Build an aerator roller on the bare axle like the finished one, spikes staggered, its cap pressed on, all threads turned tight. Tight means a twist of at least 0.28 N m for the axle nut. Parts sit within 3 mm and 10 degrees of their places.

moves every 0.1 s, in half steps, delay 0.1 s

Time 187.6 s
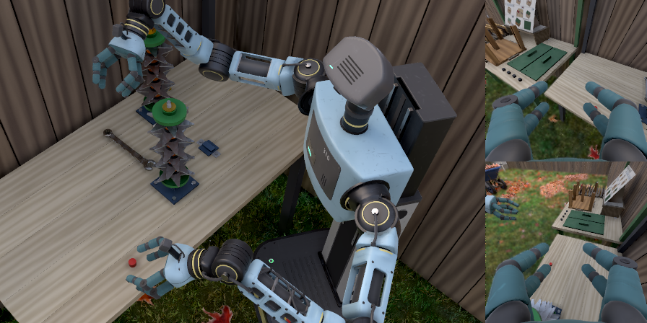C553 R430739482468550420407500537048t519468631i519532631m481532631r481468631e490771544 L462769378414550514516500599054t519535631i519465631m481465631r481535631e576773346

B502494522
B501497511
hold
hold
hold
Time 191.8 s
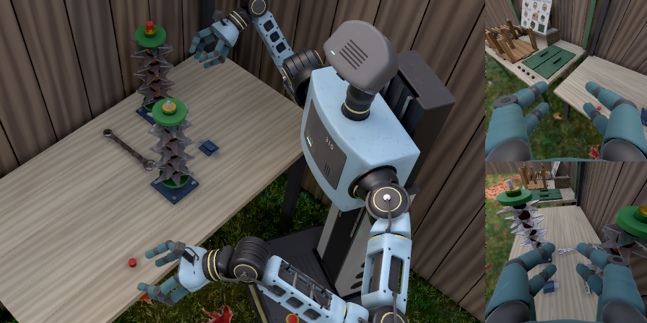C553 R482780562429549449442500581030t519477631i519523631m481523631r481477631e564811563 L466759372414550509510500599054t519535631i519465631m481465631r481535631e580763347

R488600598501518498500
R476602592501516498500
R461604586503514499500
R450606581503514499500
R445606578503514499500
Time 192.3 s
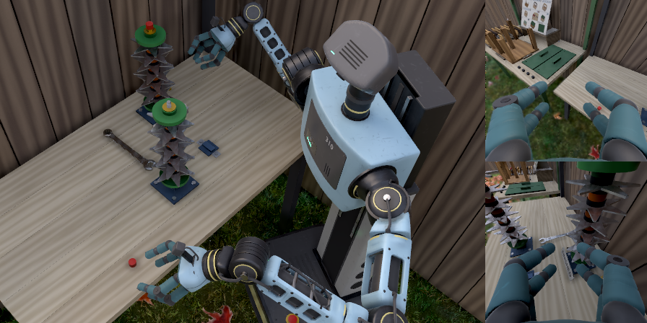C553 R476801581424549457450500587030t519477631i519523631m481523631r481477631e565813559 L466759372414550509510500599054t519535631i519465631m481465631r481535631e580763347

R442604575501514498500
R440604574501514498500
R440606574501514498500
R440604574503514499500
R442604570503512499500
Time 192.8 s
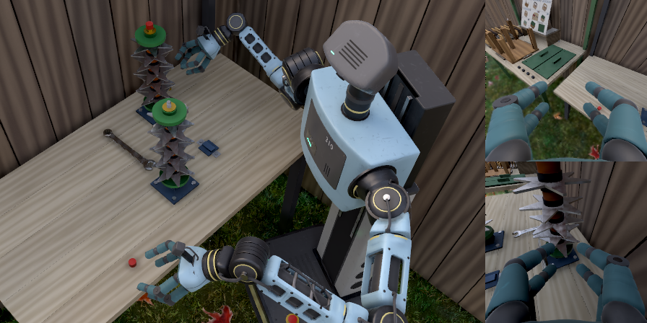C553 R463822596421549463458501591030t519477631i519523631m481523631r481477631e556812562 L466759372414550509510500599054t519535631i519465631m481465631r481535631e580763347

R443600562503512499500
R449594549503510499500
R459578532
R471558515501506498500
R485536504
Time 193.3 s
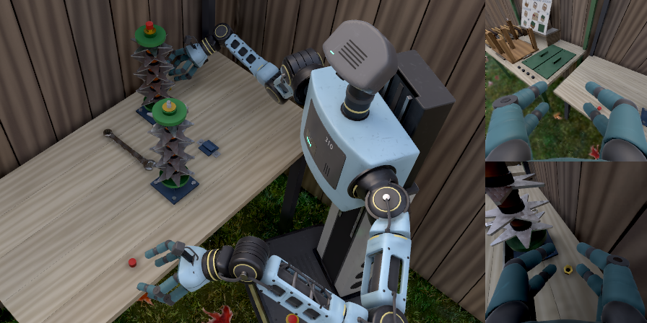C553 R453838606420550467463500593030t519477631i519523631m481523631r481477631e547810564 L466759373414550509510500599054t519535631i519465631m481465631r481535631e580763347

hold
hold
R501502498
hold
hold
hold
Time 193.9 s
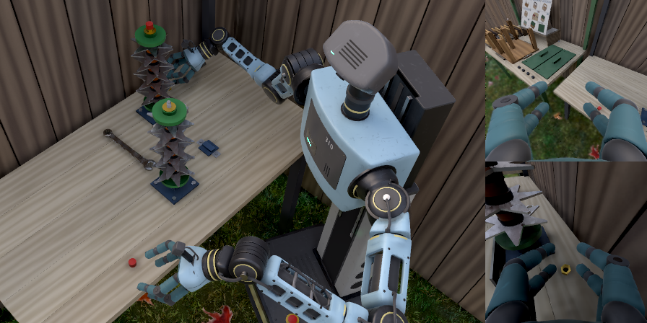C553 R452842606419550469464500593030t519477631i519523631m481523631r481477631e545810564 L466759372414550509510500599054t519535631i519465631m481465631r481535631e580763347

hold
R502498496
hold
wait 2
R497508497
R491520496500502500500
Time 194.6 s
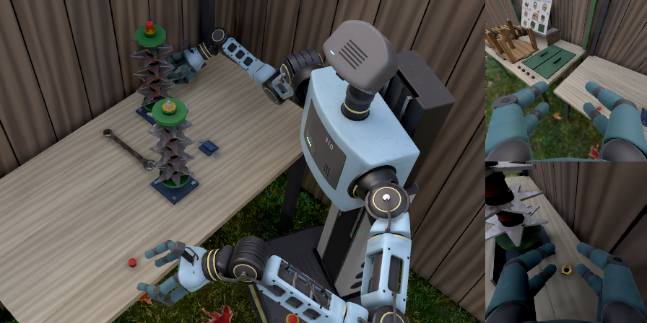C553 R452842606419550469464500593030t519477631i519523631m481523631r481477631e545810564 L466759372414550509510500599054t519535631i519465631m481465631r481535631e580763347

R487536494
R486544492
R490542493502502501500
R495534496
R501522498
